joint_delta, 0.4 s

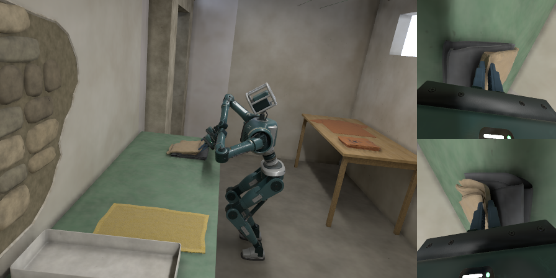R joints 125 30 -129 133 -129 67 24, 456 -119 75, 71 0 -71, -71 1 -71, 7. L joints 73 35 -75 130 -144 101 172, 460 99 74, 70 1 -71, 71 0 70, 8. Torso joints 259. Base. Camera 358 2238 866, 2 -95 -31, -99 -6 10

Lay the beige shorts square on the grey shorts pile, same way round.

R487494496525476521533498 L459496513527468527500498 B500500500
